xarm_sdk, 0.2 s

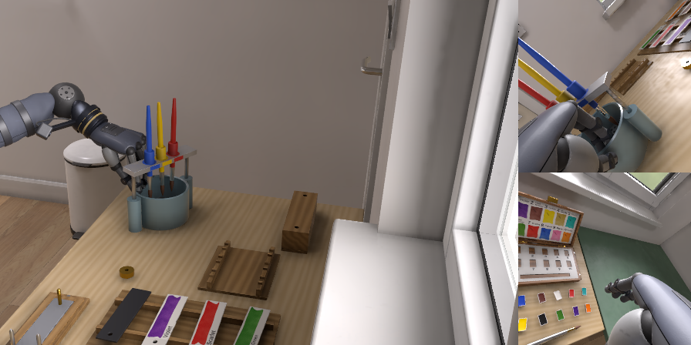R 437 61 1019, 0 0 -100, 100 0 0, 96, tips 15 -12 123, 21 106 124, 4 106 125, -13 107 122, -28 104 102. L -19 613 826, 25 24 -94, -83 -45 -34, 3, tips 16 -36 125, 24 -55 126, 6 -53 125, -10 -42 58, -22 -41 52. Base. Camera 1062 119 1411, -73 54 -42, 58 82 4
right.set_servo_cartesian([436.6, 61.3, 1019.1, -180.0, 0.0, 90.0])
right.set_gripper_position(850)
right.move_thumb(14.9, -12.0, 123.1)
right.move_index(21.1, 105.6, 124.2)
right.move_middle(3.9, 106.3, 125.3)
right.move_ring(-12.5, 106.7, 121.6)
right.move_little(-28.2, 104.4, 102.2)
left.set_servo_cartesian([-18.9, 612.6, 826.2, -160.2, 5.2, -59.7])
left.set_gripper_position(25)
left.move_thumb(16.1, -36.2, 124.5)
left.move_index(24.1, -55.0, 126.3)
left.move_middle(6.5, -53.0, 124.8)
left.move_ring(-10.3, -41.8, 57.6)
left.move_little(-21.5, -41.3, 52.2)
base.move(0.0, 0.0, 0.0)

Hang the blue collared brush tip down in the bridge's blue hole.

right.set_servo_cartesian([437.0, 61.2, 1019.1, -180.0, 0.0, 90.0])
left.set_servo_cartesian([-17.3, 612.0, 826.0, -160.1, 5.1, -59.9])
left.set_gripper_position(0)
left.move_thumb(17.1, -45.2, 121.5)
left.move_index(23.1, -49.0, 123.3)
left.move_middle(6.4, -51.9, 124.3)
left.move_ring(-9.8, -41.3, 58.2)
left.move_little(-20.9, -41.3, 52.1)
base.move(0.2, 0.0, 0.0)
